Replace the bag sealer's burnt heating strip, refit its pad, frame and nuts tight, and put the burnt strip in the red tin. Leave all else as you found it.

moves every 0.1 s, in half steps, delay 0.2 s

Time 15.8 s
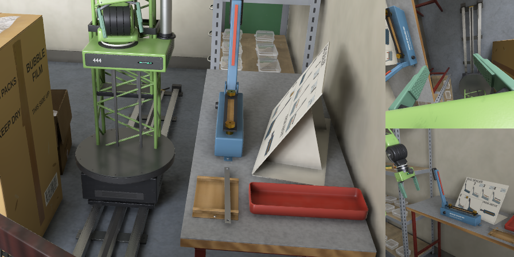C528 R450626642517596477401516494104e430490744

hold
R495500497
R486502493499498497500
R475506488498494496500
R463508483498492496500
R450510474496492492500
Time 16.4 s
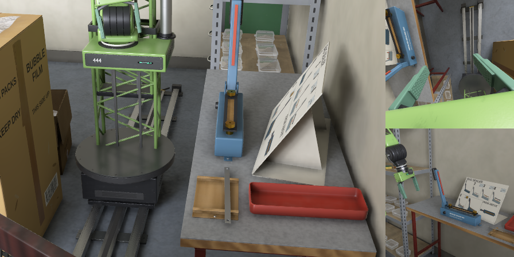C528 R448626641518595476402517493104e429490743

R434512465492490490500
R421514459490486491500
R419514455487484491500
R416516453484486492500
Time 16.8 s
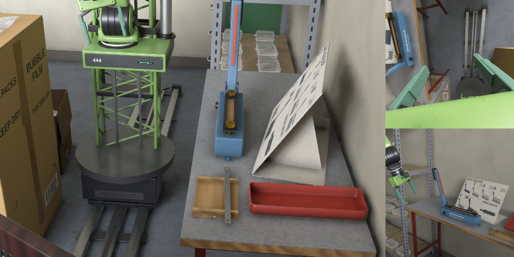C528 R436629635526593474404522484104e423492738

R415514455480486494500
R415514455476486496500
R414514452475486498500
R413514451473486501500
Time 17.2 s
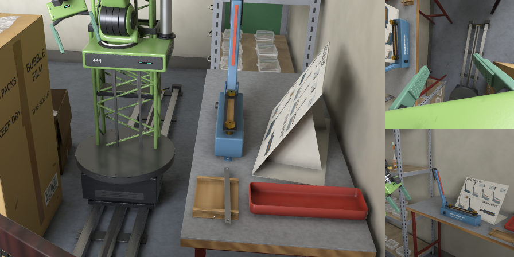C528 R415632624535587464408524469104e410497727

R413512451470488501500
R416512453471490504500
R418512454470490509500
R429510462474492509500
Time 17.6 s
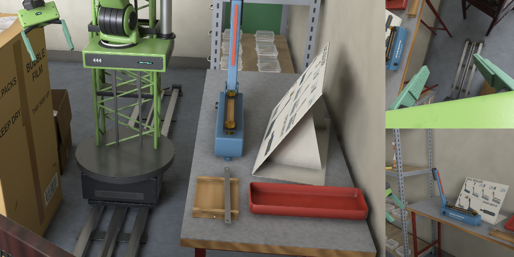C528 R398635614538579453411517457104e401501721

R444508472480494508500
R461506479486496507500
R474504485489498505500
R484502492493500503500
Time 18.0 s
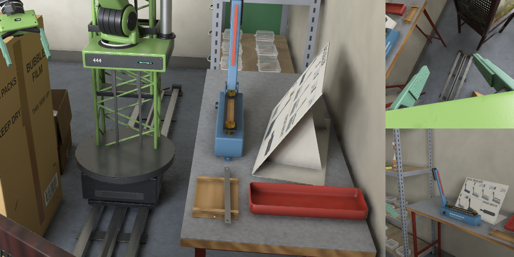C528 R384637607537573442414504450104e392505715

hold
hold
hold
B502500503
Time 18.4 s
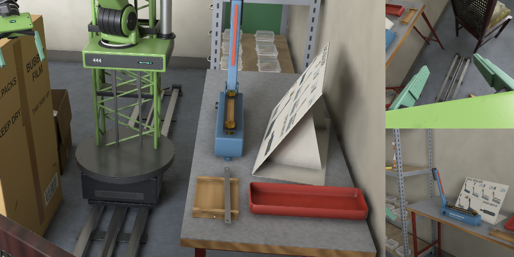C528 R381637605536571439414500449104e389506714

B509500513
R501500498 B518500525
B526500538
B534499548
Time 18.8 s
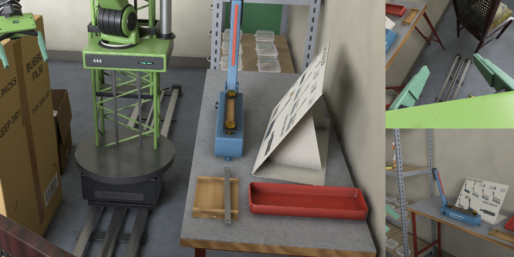C528 R386637602537571440415500447104e391506712

B541497558
B546494565
B550492571
B553489575
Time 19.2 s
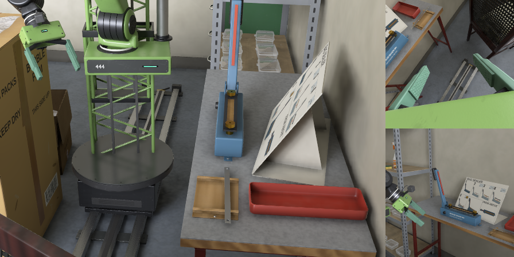C528 R417637582546571447424500435104e403506694

B553485576
B551483575
B548481572
B543480567
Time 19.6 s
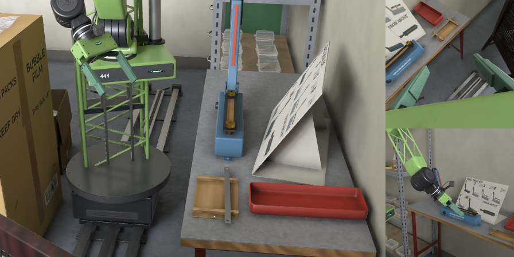C528 R462637563557571458441500419104e424506669

B537480560
B530482551
B524485541
B516488529
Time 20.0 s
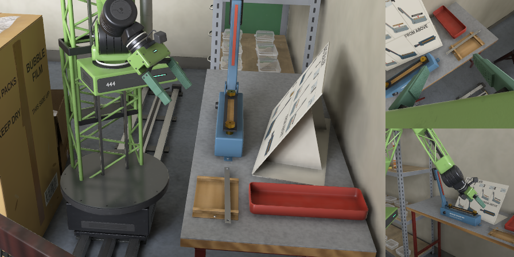C528 R500637554564571471458500409104e443506650

B509493517
hold
hold
hold
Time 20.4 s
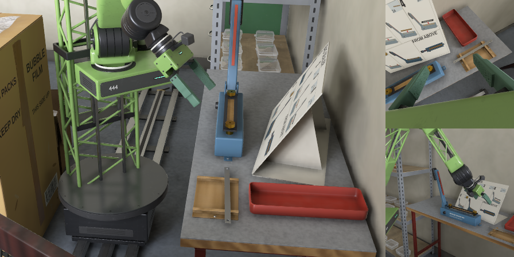C528 R514637554566571476465500406104e451506643

hold
hold
hold
hold
hold
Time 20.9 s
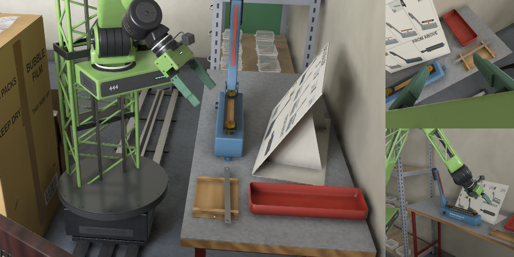C528 R513637554566571475465500406104e451506643

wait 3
R502504504501496503500
R504508508501492506500
R509512511502488508500
R513516516500484510500
R519522522500478514500
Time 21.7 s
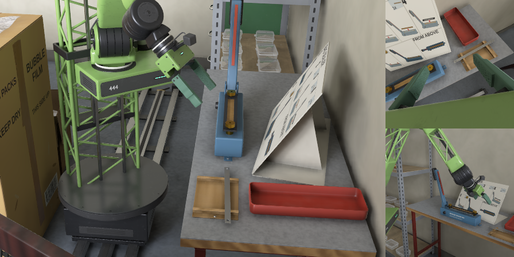C528 R514638554565572478468500405104e452506643

R521524526501472520460
R521526526502470523460
R518528527500470522460
R518528527499470523460
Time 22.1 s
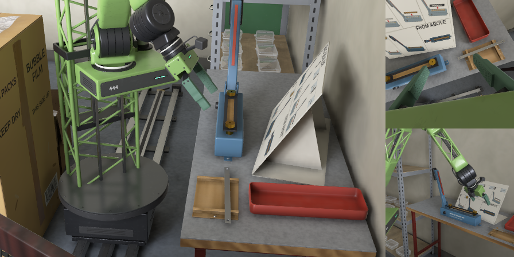C528 R518643559560579488483498401101e456508642

R516526526498472525462
R518526524498472525500
R516526523498472525500
R516526523495472525500
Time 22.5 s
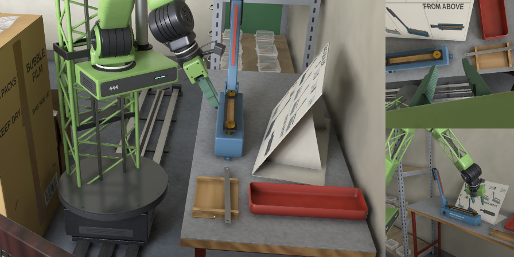C528 R522649565544590500509496401040e464511640

R516524523495472525500
R515524520495472525500
R514524519495472525500
R514522519493474524500
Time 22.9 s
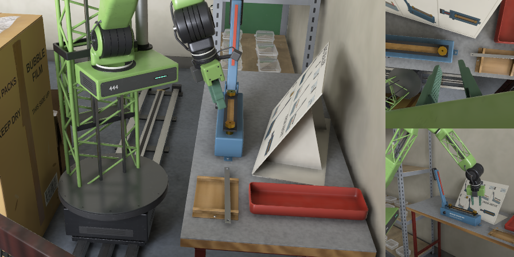C528 R525654570529596504528496404037e471512641

R513520516492474523500
R510518514494478520500
R509514511494484515500
R507510507495488511500
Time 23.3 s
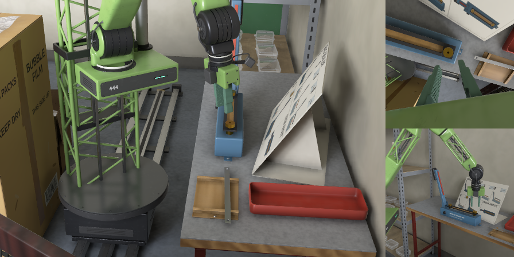C528 R528659573510599503548498412037e479514642

R506506506497486508500
R501502503498468503500
R500502500499448502500
R500500500500446500500
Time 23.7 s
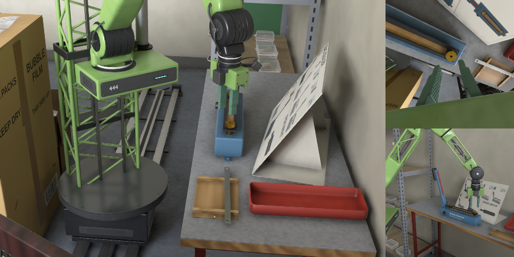C528 R530661575500600500560500420037e484516643

R500500500500454500500
R499498502500474500500
hold
hold
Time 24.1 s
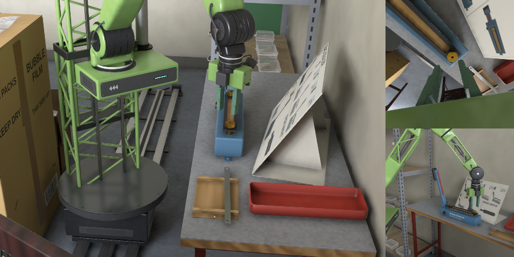C528 R529661575500600500583500445037e484516643

R500500500500500500500
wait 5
R503508499500498500500
R506516499
R510530500500498500500
R513536499500496500500
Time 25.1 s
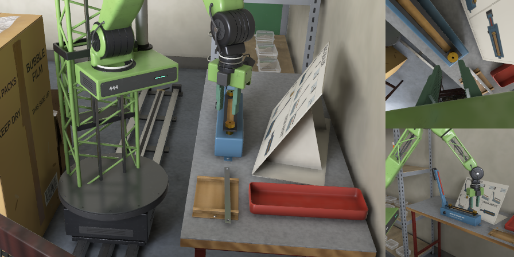C528 R530662576500600500586500449037e485516642

R510538500
R506534499500498500500
R503526499
R500518500
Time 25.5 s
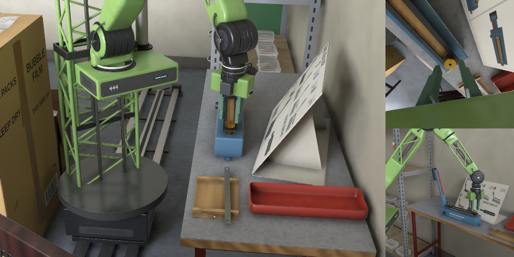C528 R532669575500600500587500450037e489520639

R499510502
hold
hold
R500500500500500500478
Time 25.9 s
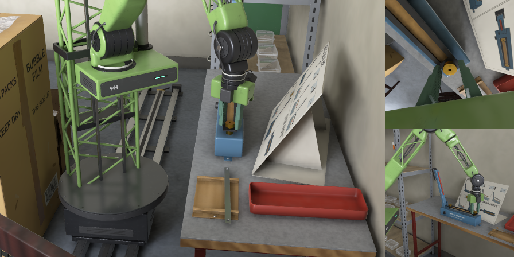C528 R532673575500600500587500451037e490522637

hold
hold
hold
hold
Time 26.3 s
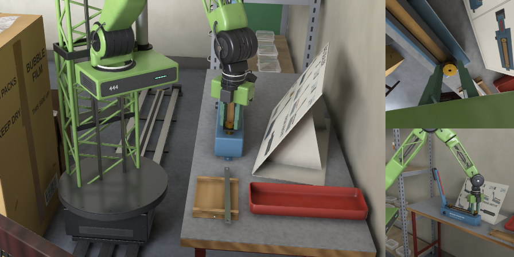C528 R532673575500600500587500451027e490522637

hold
hold
hold
R500498500500466500500
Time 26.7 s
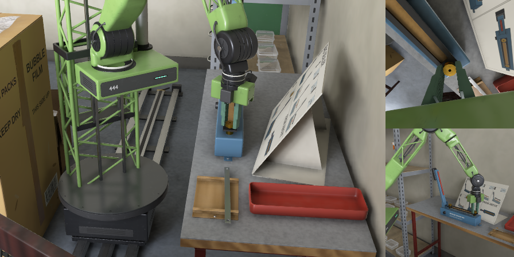C528 R532673575500600500587500451025e490522637

R500498500500432500500
R500498500500420500500
R500498500500418500500
R500498500501418498500
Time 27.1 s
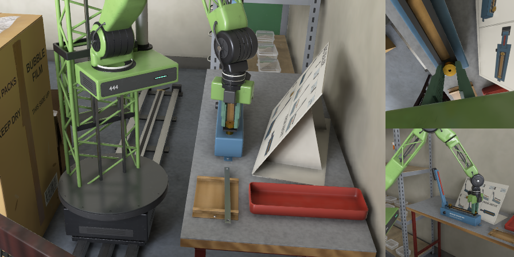C528 R532673575500600500598500481025e490522637

R500498500501420498500
R500498500500420500500
R500498500500420500500
R500498500500420500500
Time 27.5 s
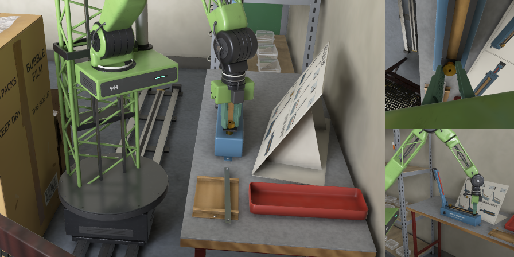C528 R532673575500600500591500541025e490522637

R500498500500418500500
R500498500500418500500
R500498500501420498500
R500498500501420498500
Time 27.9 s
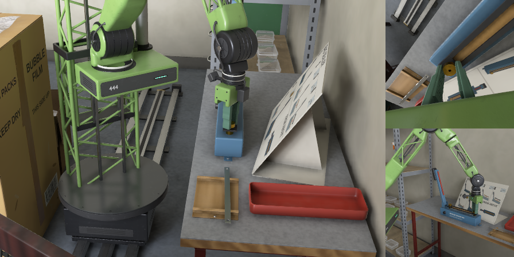C528 R532673575500600500550500586025e490522637

R500498500500418500500
R500498500500418500500
R500498500501420498500
R500498500501420498500
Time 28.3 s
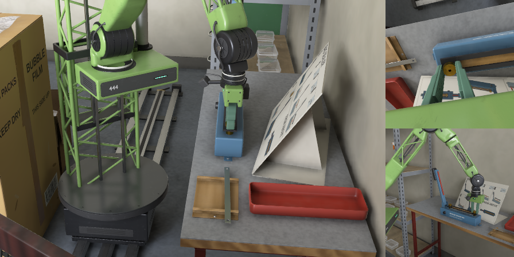C528 R532673575500600500491500600025e490522637

R500498500500420500500
R500498500500420500500
R500498500500418500500
R500498500500418500500
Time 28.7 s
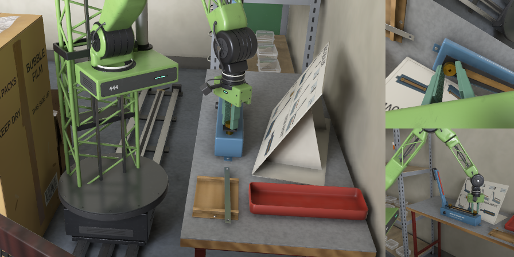C528 R532673575500600500436500577025e490522637

R500498500500420500500
R500498500500420500500
R500498500500420500500
R500498500500422500500
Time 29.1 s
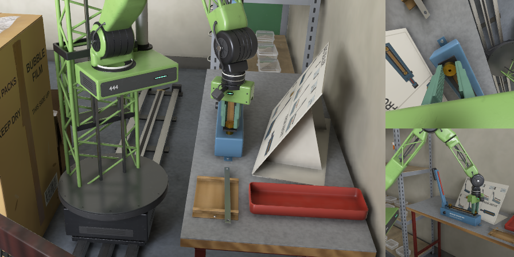C528 R532673575500600500403500526025e490522637

R500498500500434500500
R500498500500450500511
R500498500500472500500
hold
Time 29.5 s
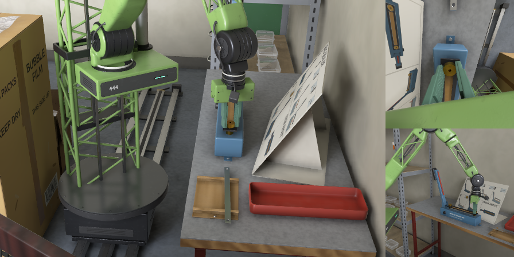C528 R532673575500600500405500469026e490522637

hold
R499502502500506500500
R499500502500534500500
R500500500500564500500
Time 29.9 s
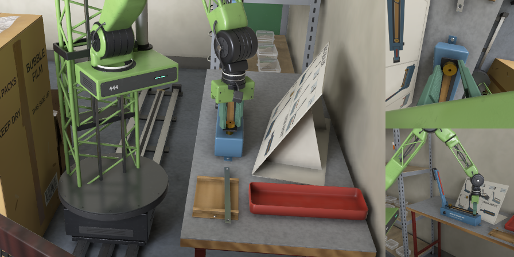C528 R532673575500600500406500467036e490522637

R501500498500578500500
R500500500500580500500
R500500500500578500500
R500500500500578500500
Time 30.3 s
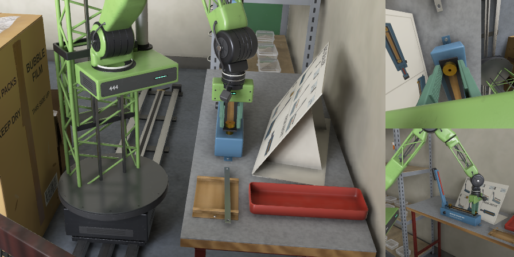C528 R532673575500600500401500512036e490522637

R500500500500580500500
R500500500500580500500
R500500500500580500500
R500500500500580500500
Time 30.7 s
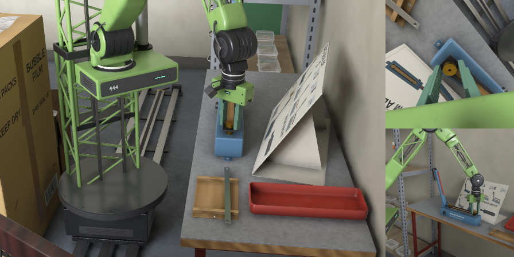C528 R532673575500600500425500566036e490522637

R500500500500580500500
R500500500502580501500
R500500500502580501500
R500500500500578500500
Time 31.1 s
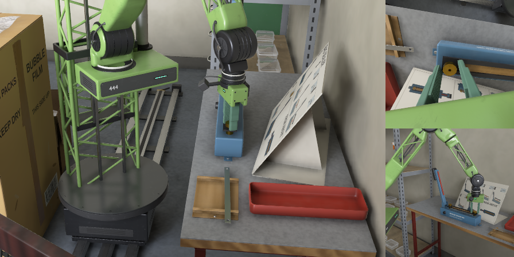C528 R532673575500600500477500597036e490522637

R500500500500578500500
R500500500500580500500
R500500500499580502500
R500500500499580502500
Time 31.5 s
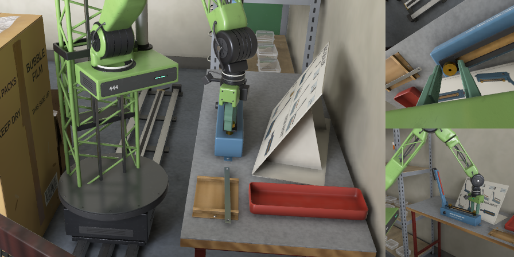C528 R532673575500600500543500590036e490522637

R500500500500580500500
R500500500500580500500
R500500500500580500500
R502500501500580500500
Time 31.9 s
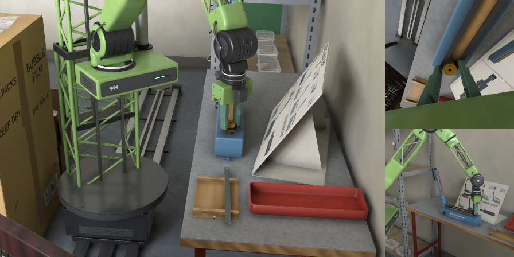C528 R532673575500600500587500549036e490522637

R500500500500580500500
R500500500500578500500
R500500500500578500500
R500500500500580500500
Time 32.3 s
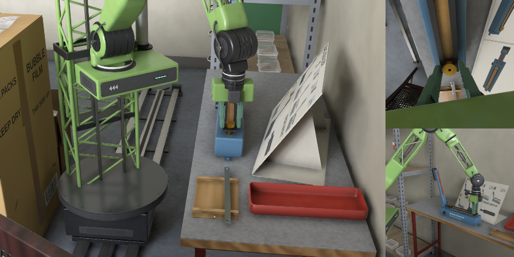C528 R532673575500600500600500499036e490522637

R500500500500580500500
R500500500500580500500
R500500500499580502500
R500500500499580502500
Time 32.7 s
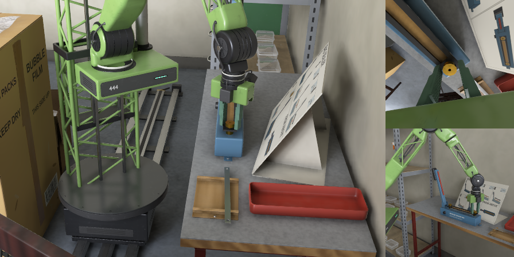C528 R532673575500600500581500442036e490522637

R500500500500578500500
R500500500500578500500
R500500500500580500500
R500500500500580500500
